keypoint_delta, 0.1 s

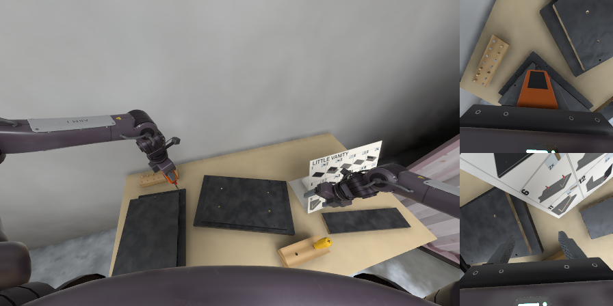R 376 644 269, -25 95 17, 90 29 -33, 80. L -264 579 358, 1 100 1, 72 0 -69, 42. Base. Head 0 50. Camera 1570, 0 77 64, 100 0 0

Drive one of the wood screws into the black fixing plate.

R502500498502500500494499503 L502498499491500506505500493 B512519510
